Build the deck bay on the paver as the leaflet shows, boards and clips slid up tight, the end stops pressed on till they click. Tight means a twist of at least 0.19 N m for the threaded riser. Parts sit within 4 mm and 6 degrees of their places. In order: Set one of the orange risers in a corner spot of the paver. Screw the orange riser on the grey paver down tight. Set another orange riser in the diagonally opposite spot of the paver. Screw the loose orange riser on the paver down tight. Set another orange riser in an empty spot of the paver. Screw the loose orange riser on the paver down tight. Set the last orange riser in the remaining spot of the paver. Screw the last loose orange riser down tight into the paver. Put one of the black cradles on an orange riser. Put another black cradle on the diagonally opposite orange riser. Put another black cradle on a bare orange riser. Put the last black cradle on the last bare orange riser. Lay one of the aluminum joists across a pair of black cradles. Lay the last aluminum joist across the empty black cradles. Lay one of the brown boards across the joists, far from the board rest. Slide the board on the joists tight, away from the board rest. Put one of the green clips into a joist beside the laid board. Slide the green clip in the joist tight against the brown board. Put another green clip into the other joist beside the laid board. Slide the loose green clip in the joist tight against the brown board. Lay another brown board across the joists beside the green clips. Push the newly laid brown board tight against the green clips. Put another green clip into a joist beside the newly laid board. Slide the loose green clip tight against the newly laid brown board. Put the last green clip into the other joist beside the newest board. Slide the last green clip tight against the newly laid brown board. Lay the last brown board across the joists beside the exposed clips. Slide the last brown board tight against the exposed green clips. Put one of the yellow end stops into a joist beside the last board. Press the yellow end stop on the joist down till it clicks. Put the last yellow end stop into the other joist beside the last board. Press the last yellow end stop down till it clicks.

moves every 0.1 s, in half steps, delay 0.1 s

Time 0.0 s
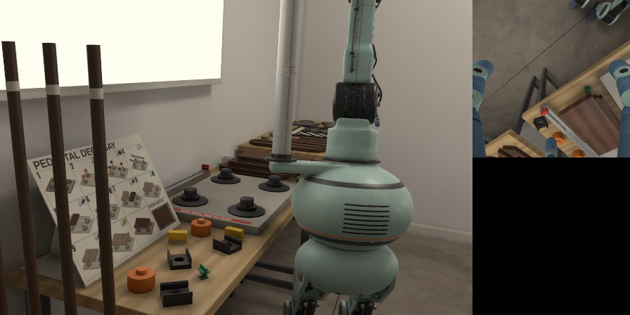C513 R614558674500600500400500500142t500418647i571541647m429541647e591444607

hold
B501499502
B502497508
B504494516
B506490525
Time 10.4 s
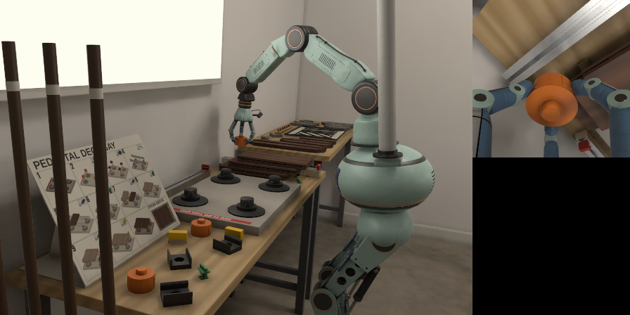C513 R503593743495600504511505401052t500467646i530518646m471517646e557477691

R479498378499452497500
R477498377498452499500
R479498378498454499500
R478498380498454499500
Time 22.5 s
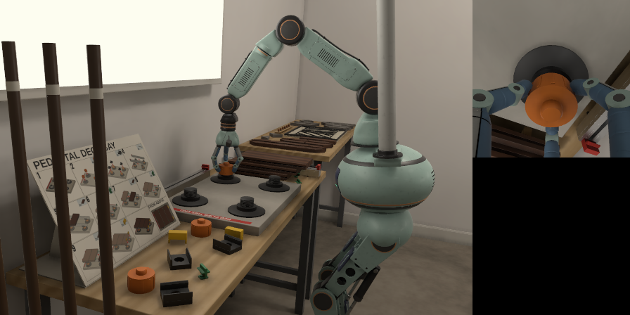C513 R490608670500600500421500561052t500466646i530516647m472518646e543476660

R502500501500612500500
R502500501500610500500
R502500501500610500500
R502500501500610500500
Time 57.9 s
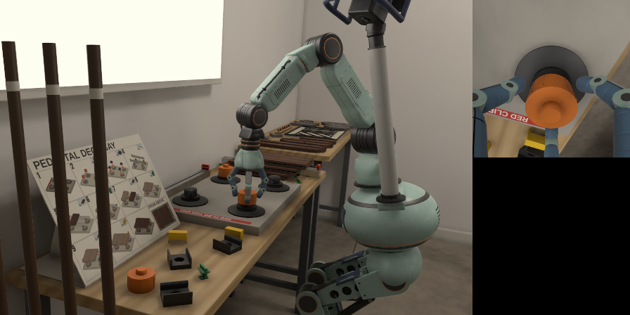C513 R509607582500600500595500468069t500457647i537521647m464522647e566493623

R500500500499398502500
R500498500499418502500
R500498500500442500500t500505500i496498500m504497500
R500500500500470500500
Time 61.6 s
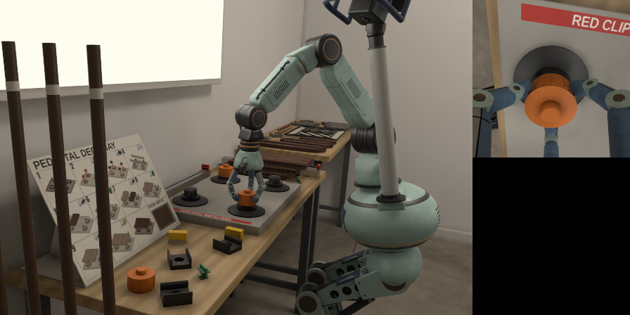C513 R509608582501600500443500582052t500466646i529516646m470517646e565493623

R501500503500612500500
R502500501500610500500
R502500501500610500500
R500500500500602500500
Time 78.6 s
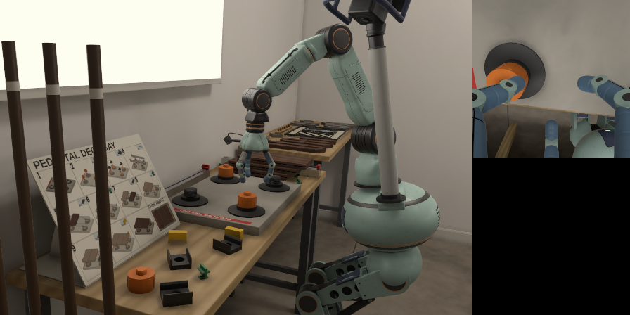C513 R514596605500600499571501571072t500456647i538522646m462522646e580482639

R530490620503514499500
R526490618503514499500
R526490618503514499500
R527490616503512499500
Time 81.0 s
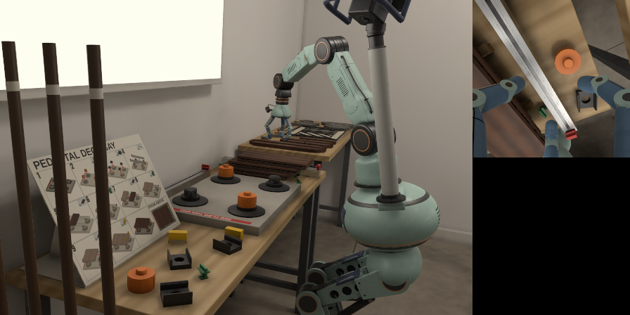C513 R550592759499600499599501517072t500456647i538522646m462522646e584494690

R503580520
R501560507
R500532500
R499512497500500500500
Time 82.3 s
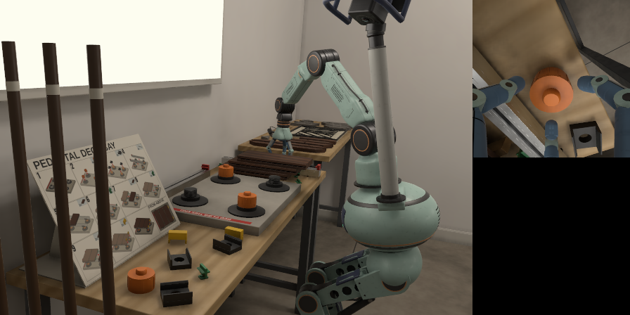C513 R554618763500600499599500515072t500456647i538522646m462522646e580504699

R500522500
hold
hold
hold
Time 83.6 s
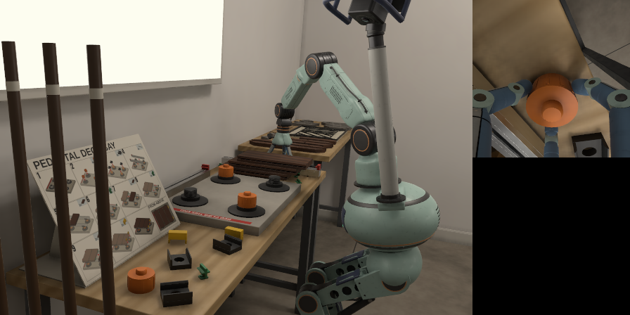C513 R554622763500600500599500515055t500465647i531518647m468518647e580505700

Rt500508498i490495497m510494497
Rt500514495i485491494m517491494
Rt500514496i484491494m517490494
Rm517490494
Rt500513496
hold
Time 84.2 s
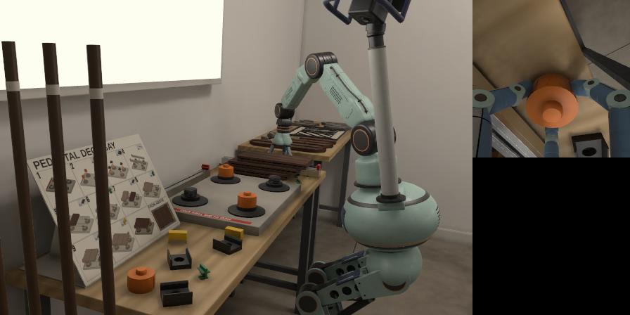C513 R554622763500600500599500515052t500467646i530517646m470518646e580505700

hold
R503478499500498500500
R506458497500492500500
R518454487500476500500
R532460478500458500500
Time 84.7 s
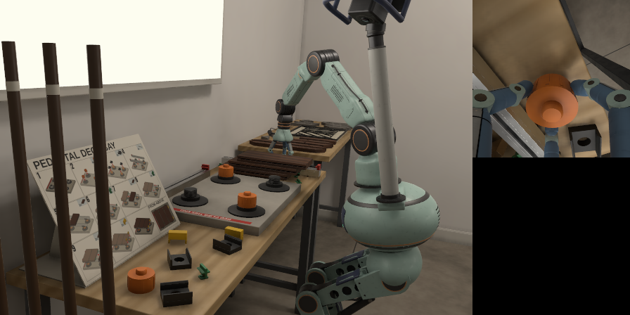C513 R556615762500600500597500524052t500467646i530517646m470518646e582501697

R548464469500440500500
R562466460500422500500
R568470457501414498500
R569472455501410498500
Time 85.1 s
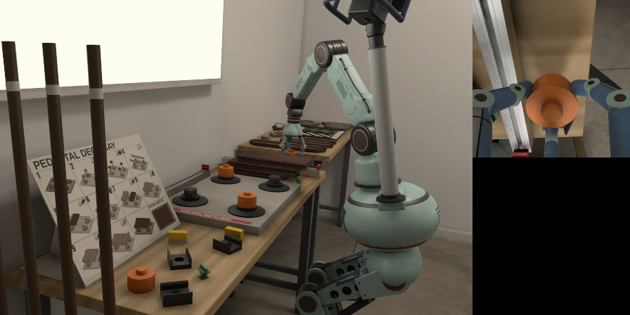C513 R568608754500600500571500571052t500467646i530517646m470518646e589491688

R569474455500410500500
R569474455498410499500
R569474455499410497500
R569474455501408498500
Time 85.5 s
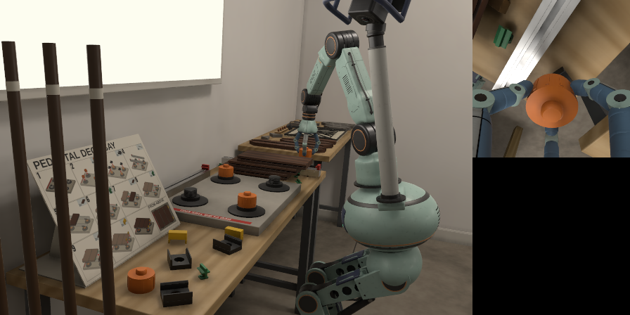C513 R583602744500600500509500600052t500467646i530517646m470518646e596483678

R569474455501410498500i484491494m516489494
R569474455499410497500
R566476456499412497500
R562478460501420498500
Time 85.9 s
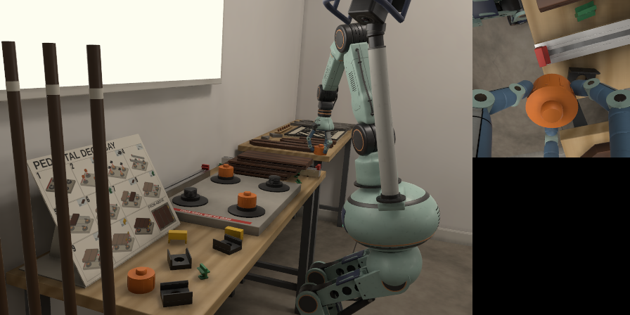C513 R598597734499600501445499583052t500467646i529517646m470518646e601478666

R551482468501436498500
R534488477499454497500
R517494489499476497500
hold
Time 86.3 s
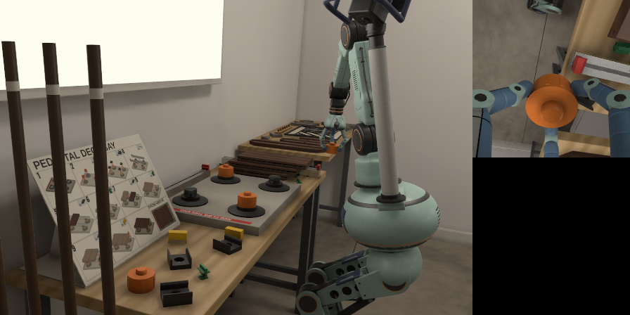C513 R606594729500600501419499559052t500467646i529517646m470518646e603476660

hold
R500500500498500499500
hold
hold
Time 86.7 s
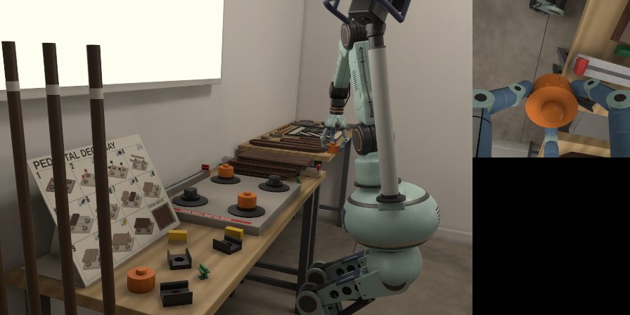C513 R607594728500600500419500559052t500467646i529517646m470518646e603476661

hold
B500502500
B500505500
B500509500
B500513500
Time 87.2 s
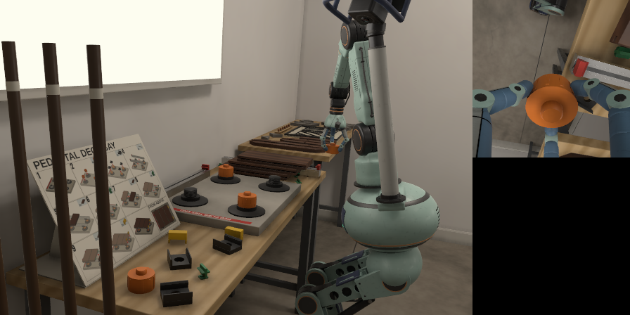C513 R606594727500600500419500559052t500467646i529517646m470518646e602476659

B501517500
B501521500
B500524499
B500526499
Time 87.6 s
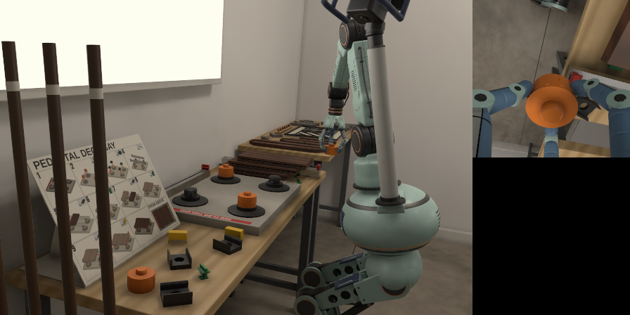C513 R603594719500600500419500559052t500467646i529517646m470518646e599476651

B501528500
R499500502 B501531500
B501533500
B501535499
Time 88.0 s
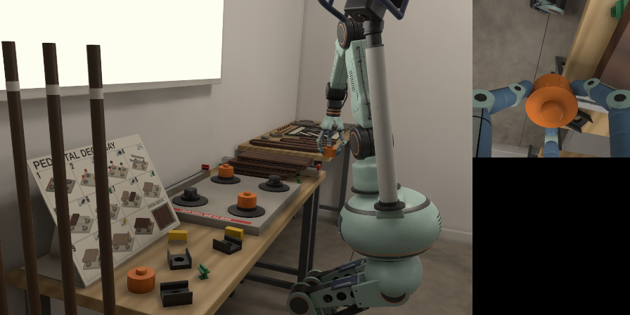C513 R598594706500600500419500559052t500467646i529517646m470518646e594476638

B501536499
B501537500
B501538500
B501538500
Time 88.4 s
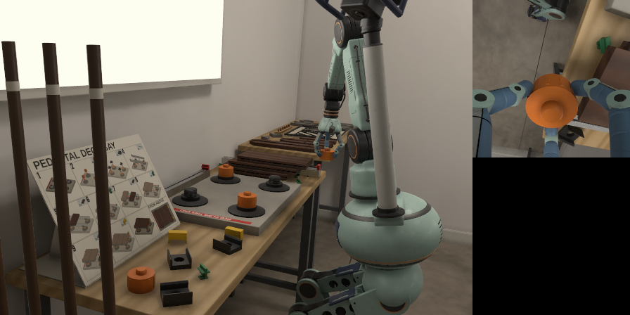C513 R592594691500600500419500559052t500467646i529517646m470518646e588476623

B500537499
B500536499
B501536500
B501535500
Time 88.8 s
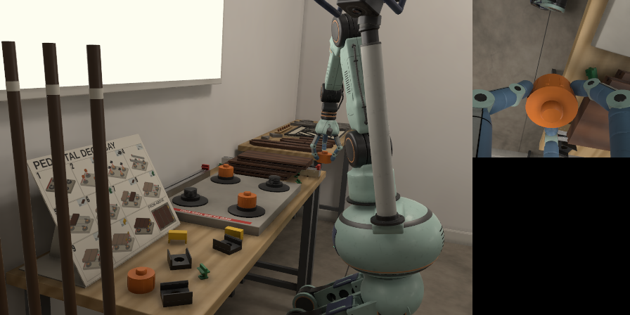C513 R587594675500600500419500559052t500467646i529517646m470518646e583476607

B501533500
B501531500
B501529499
B500526499
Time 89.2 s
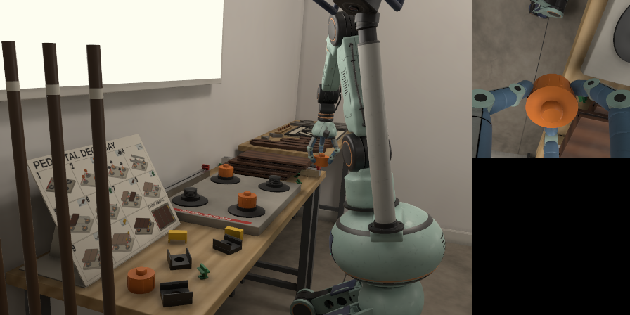C513 R581594662500600500419500559052t500467646i529517646m470518646e577476595

B500524500
B501520500
B501517500
B500514500
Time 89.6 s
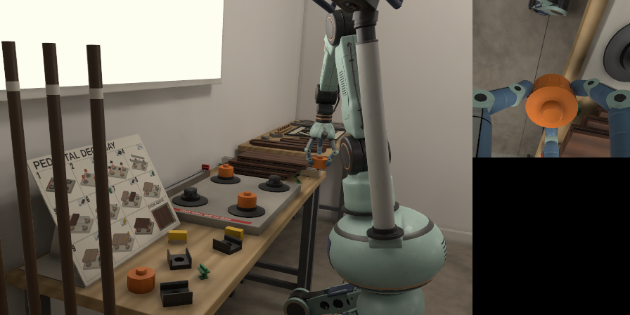C513 R578594654500600500419500559052t500467646i529517646m470518646e574476586

B500510500
B500506500
hold
hold
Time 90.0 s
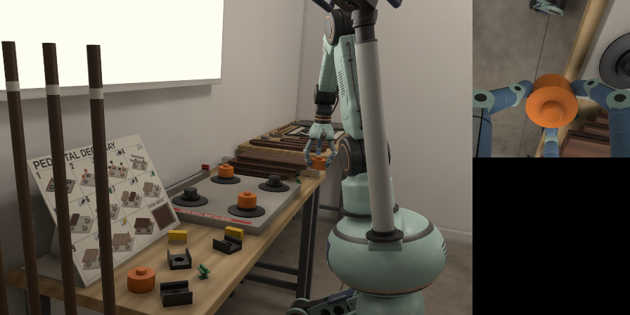C513 R577594651500600500419500559052t500467646i529517646m470518646e573476583

hold
R488500501500478500500
R473498499500454500500
R462498500500438500500
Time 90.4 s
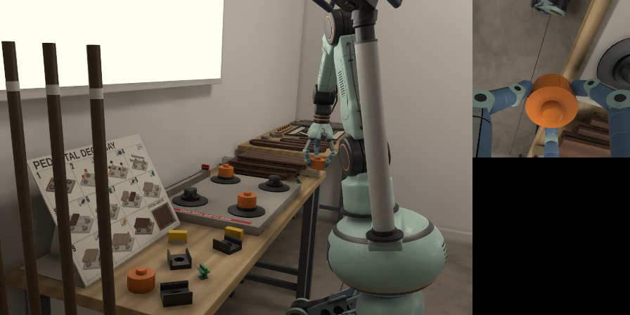C513 R574594651500600500411500545052t500467646i529517646m470518646e573476583

R454498501500424500500
R453498500500418500500
R453498500500418500500
R452496502502418501500
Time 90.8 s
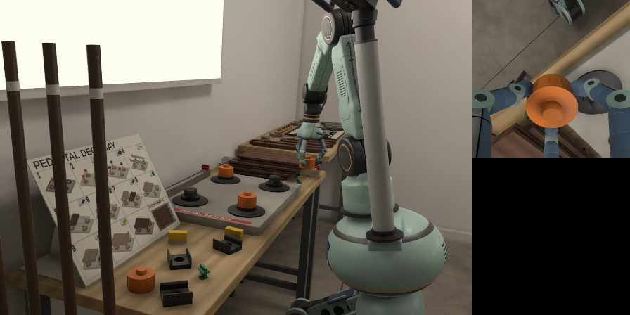C513 R564593651501600500401501486052t500467646i529517646m470518646e571476583

R452496502502418501500
R454498501500418500500
R453498500500418500500
R453498500500420500500
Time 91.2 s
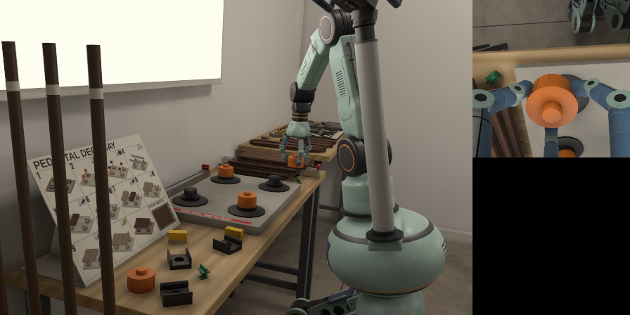C513 R553593651500600501429501430052t500467646i529517646m470518646e570477583

R453498500500418500500
R453500500502418501500
R454504501502420501500
R456510502500426500500
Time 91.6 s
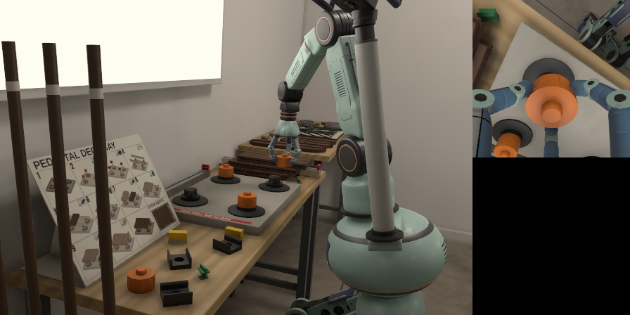C513 R543593651500600501483501401052t500467646i529517646m470518646e567478585

R463518501500436500500i485491495m516489494
R478526500500460500500
R491530500500482500500
R497520501
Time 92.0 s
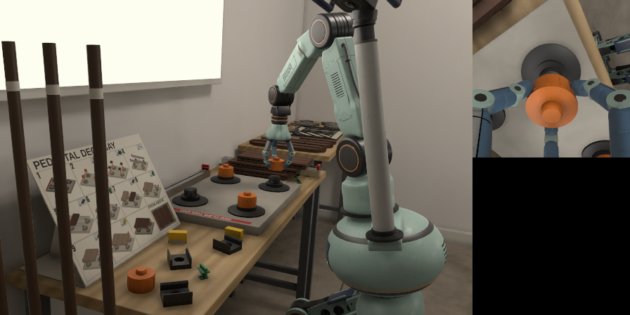C513 R537598651501600501516501401052t500467646i529517646m470517646e564480589

R500506500501500503500
hold
hold
R499514502500504500500
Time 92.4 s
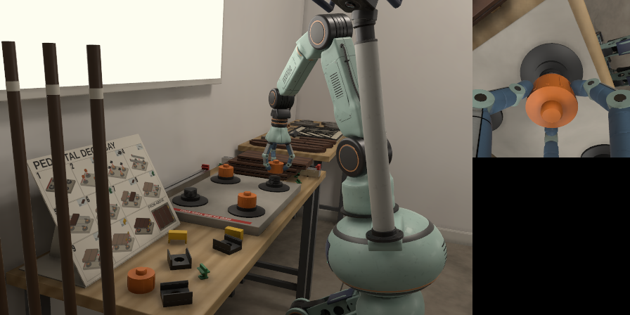C513 R537599651499600501516501401052t500467646i529517646m470517646e564480589

R501528503499508502500
R502534501
R500530500500504500500
R498520499500516500500
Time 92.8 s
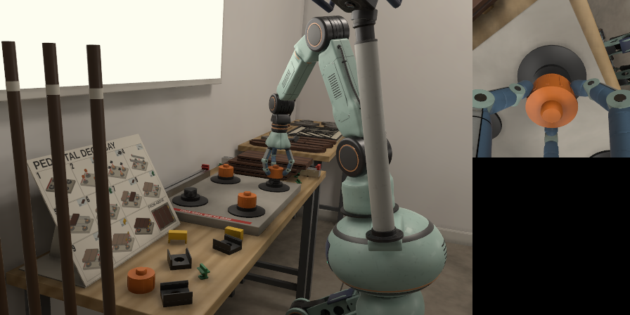C513 R537606651499600501512501401052t500467646i529517646m470517646e562482593

R500510500500534500500
R501504498500564500500
R500506500498590499500
R500506500497604501500
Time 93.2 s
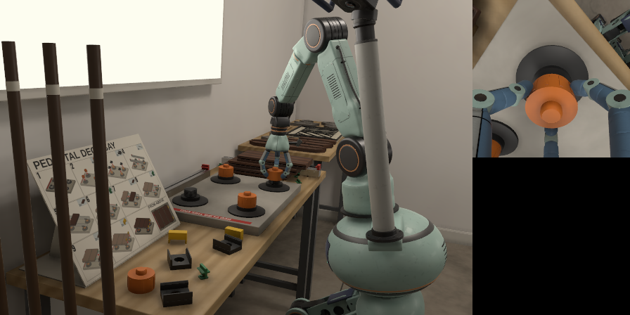C513 R537606651500600501468501405052t500467646i529517646m470517646e561482594

R500504500497612501500
R500504500498614499500
R498506499498614499500
R498506499497612501500
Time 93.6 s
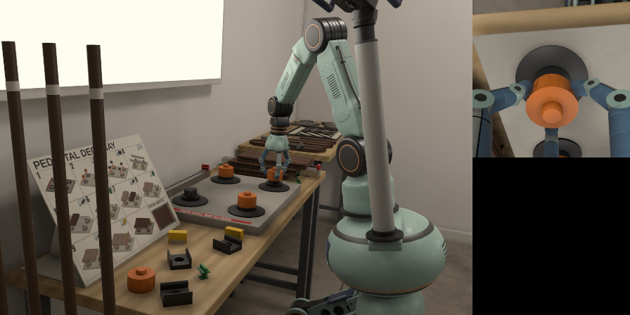C513 R537607651500600500408500461052t500467646i529517646m470518646e561482594

R500504500499616502500
R500504500500614500500
R500506500500614500500
R499506502499614502500
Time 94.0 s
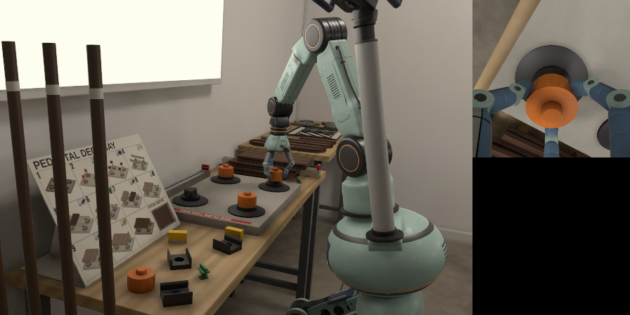C513 R537607651500600500410500544052t500467646i530517646m470518646e561482594

R499504502499614502500
R499504502499614502500
R500506500499616502500
R502506501500612500500
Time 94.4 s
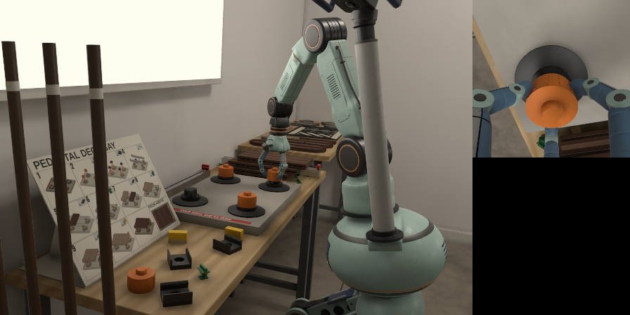C513 R537607651500600500474500597052t500467646i530516646m471518646e561482594

R502504501500616500500
R502504501500616500500
R502506501499616502500
R502506501499616502500
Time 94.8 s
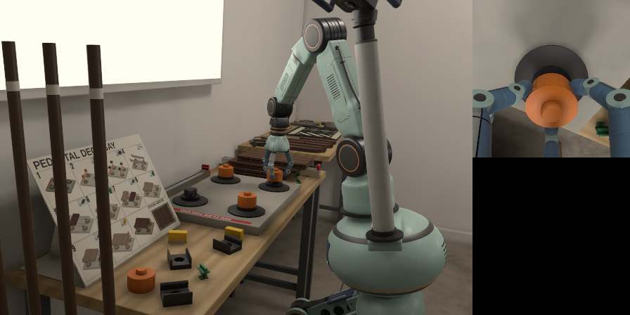C513 R537607651500600500557500582052t500466646i530516646m471517646e561482594

R502504501500614500500i484494495m515488494
R502504501498614499500
R502506501498614499500
R502506501500616500500
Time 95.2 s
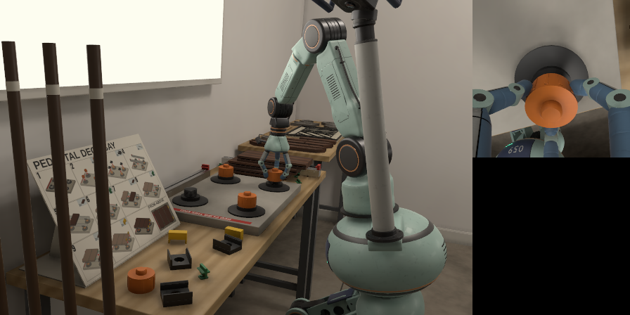C513 R537607651500600500599500511052t500466646i529516646m470516646e561483595

R501504498500612500500
R501504498498612499500
R503504499498608499500
R501504498500586500500
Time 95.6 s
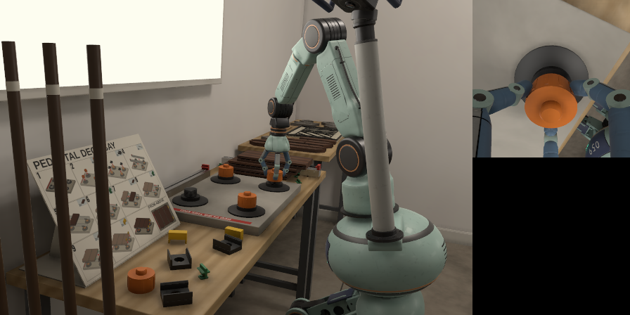C513 R537607651500600500575500434052t500466646i529516646m470516646e561483595

R501504498500562500500
R500504500498534499500
hold
hold
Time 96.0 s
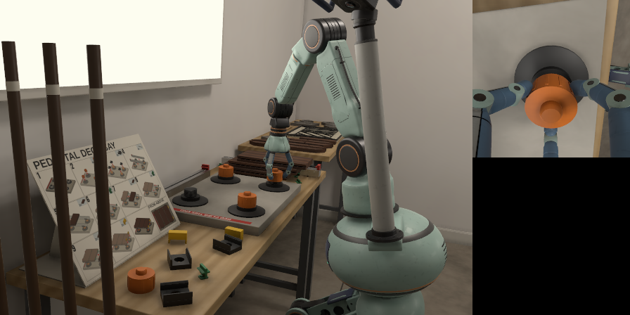C513 R537607651500600500553500415052t500466646i529517646m470517646e561483595

Rt500511497i489494497m512492496
Rt500504499i496498499m504497499
Rt500499500i501501500m499500500
R501504498t500497500i503502500m498501500
Rt500495500i504502500m496502500
Rt500492500i506504500m494504500
Rm496503500
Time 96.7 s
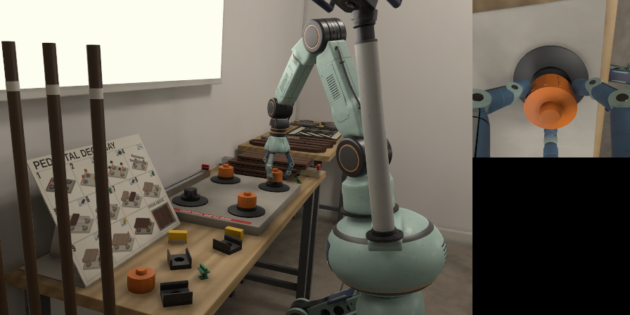C513 R537608651500600500553500415060t500462646i532519646m466518646e561483595

Rt500497500
R500500500500496500500
R500500500500472500500i501500501m500501501
R500500500500446500500
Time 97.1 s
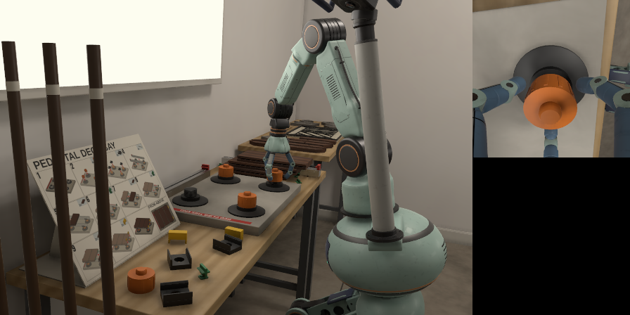C513 R537608651500600500557500418068t500457646i536521646m463521646e561483595

R500500500500420500500
R500500500502400501500
R500498500502392501500
R500498500500390500500
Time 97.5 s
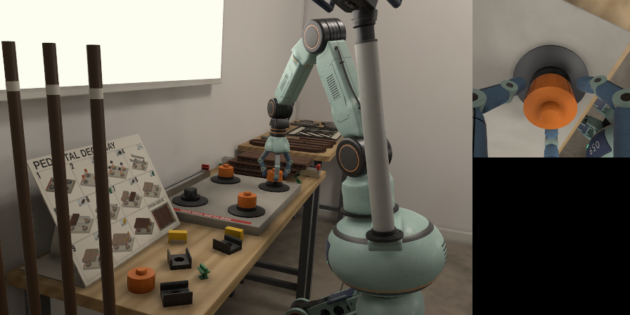C513 R537608651500600500595500468069t500457646i537521647m463521647e561483595

R499500502500388500500
R499500502500390500500
R500500500502392501500
R501500498502388501500
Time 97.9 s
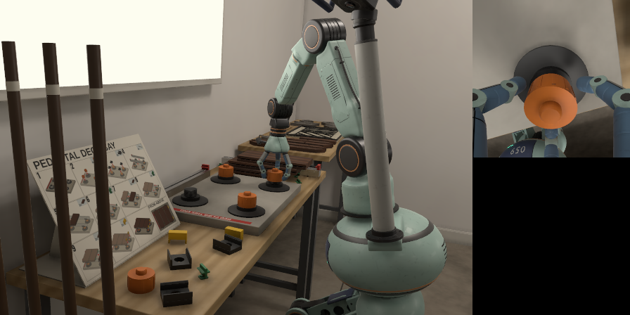C513 R537608651500600500587500550069t500457646i537521647m463521647e561483595

R500500500501390498500
R500500500501390498500
R500500500500390500500
R500498500500390500500
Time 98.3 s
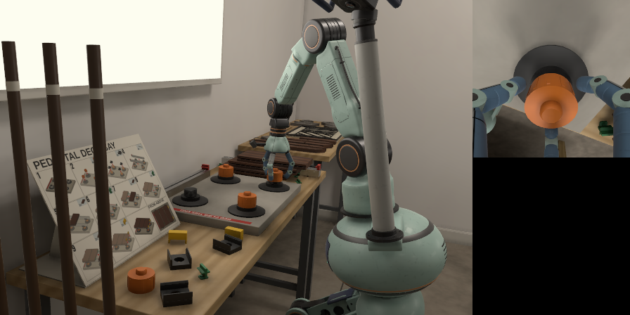C513 R537608651500600500521500598069t500457646i537521647m463521647e561483595

R500498500500390500500
R500500500500390500500
R500500500500390500500
R500500500500390500500
